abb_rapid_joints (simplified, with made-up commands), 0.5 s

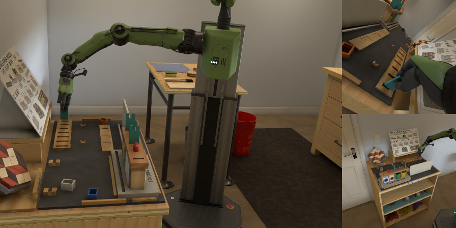R joints -51 99 50 45 77, 384 -690 89, 6 -16 -99, 94 35 0, 4, tips 15 37 125, 21 57 126, 4 56 126, -10 40 66. Torso joints 723. Base. Camera 1967 -15 701, -93 -10 -34, -14 99 8
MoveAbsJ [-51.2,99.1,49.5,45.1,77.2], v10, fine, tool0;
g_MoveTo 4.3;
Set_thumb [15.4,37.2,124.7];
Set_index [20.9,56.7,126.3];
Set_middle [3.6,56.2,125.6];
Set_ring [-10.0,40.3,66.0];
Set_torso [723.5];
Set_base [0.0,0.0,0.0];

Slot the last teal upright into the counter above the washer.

MoveAbsJ [-51.2,99.2,49.4,45.4,77.4], v150, fine, tool0;
g_MoveTo 0.0;
Set_thumb [16.3,49.7,120.5];
Set_index [20.1,50.1,124.3];
Set_middle [4.0,51.6,123.5];
Set_ring [-10.0,40.3,66.5];
Set_torso [781.3];
